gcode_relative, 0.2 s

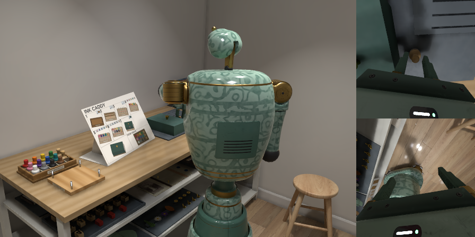R 351 -216 691, 0 0 -100, 0 -100 0, 110. L 658 141 898, 18 10 -98, 49 -87 0, 36. Base. Camera -1333 388 1573, 94 -11 -32, -11 -99 2

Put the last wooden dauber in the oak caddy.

T2 G91 G1 X-0.2 Y0.9 Z-0.6 A0.0 B0.0 C0.0 S0.4
